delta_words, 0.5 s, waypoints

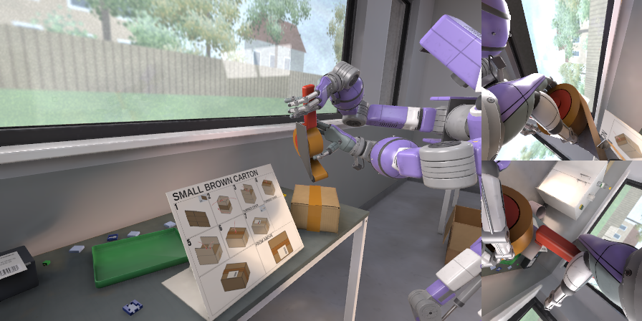R 151 14 825, -96 27 10, 0 33 -94, 96, tips 16 -12 123, 21 106 124, 4 104 125, -13 101 123. L 232 135 876, -94 22 -26, 33 73 -59, 96, tips 16 5 124, 21 -112 118, 4 -111 123, -13 -108 120. Base. Camera 477, 0 22 98, 100 -2 0

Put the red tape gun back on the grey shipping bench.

R right 21 up 3 away 2 tipnear 1 cw 6 tipright 1 close 13t499511501i500488501m500490500r501494499 L right 1 up 1 tipaway 0 close 9t496464500i500513504m502519502r501507502 B500500500
